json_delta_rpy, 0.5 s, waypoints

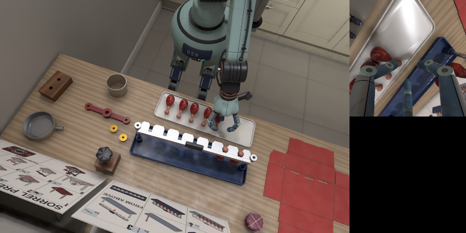R 457 177 72, 25 16 -96, 96 10 26, 47, tips 0 -32 146, 27 16 146, -27 16 146. Base. Camera 908 41 910, -46 -5 -89, -27 96 9

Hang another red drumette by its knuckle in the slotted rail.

{"arm": {"position": {"x": -46.8, "y": -7.8, "z": -2.9}, "rotation": {"roll": -16.8, "pitch": 27.8, "yaw": -8.0}, "thumb": {"thumb_x": 0.0, "thumb_y": -0.2, "thumb_z": 0.1}, "index": {"index_x": 0.2, "index_y": 0.2, "index_z": 0.1}, "middle": {"middle_x": -0.3, "middle_y": -0.3, "middle_z": -0.2}}, "base": {"forward": 0.2, "left": -0.1, "turn_left": 0.0}}
